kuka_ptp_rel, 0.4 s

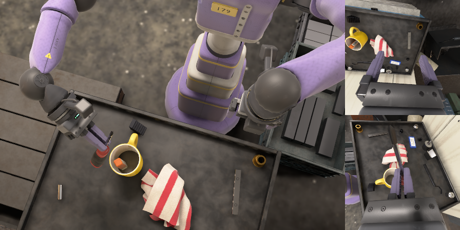R joints 101 51 -95 58 -32 65 -92, 491 -192 243, 36 79 -50, 92 -21 34, 5. L joints 139 21 -115 74 -48 97 -134, 369 83 320, 0 0 -100, 0 100 0, 68. Torso joints 472. Camera 557 -18 976, -22 -7 -97, -29 96 0

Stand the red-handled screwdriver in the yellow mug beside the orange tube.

R: PTP_REL {A1 -1.30, A2 -0.88, A3 0.95, A4 1.90, A5 5.55, A6 -2.07, A7 12.05}
R: GRIP(0.0)
